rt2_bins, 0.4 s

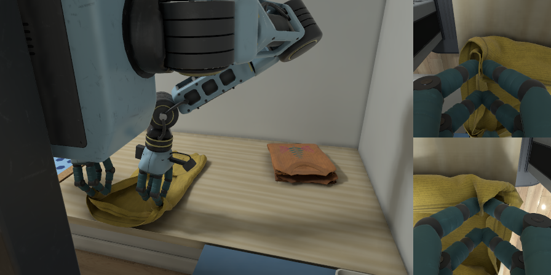R 229 -62 63, -3 17 -99, -100 3 4, 0, tips 19 -7 132, 19 7 132, -19 4 132, -19 -5 132. L 218 80 69, -5 -16 -99, 100 -3 -4, 0, tips 19 6 132, 19 -9 133, -19 -4 132, -19 5 131. Base. Camera -325 -361 465, 89 26 -38, 27 -96 -2

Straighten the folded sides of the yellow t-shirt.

0 129 115 129 116 130 128 254 128 128 128 128 128 128 128 128 128 128 128 128 117 141 127 140 133 128 255 128 128 128 128 128 128 128 128 128 128 128 128 128 128 128
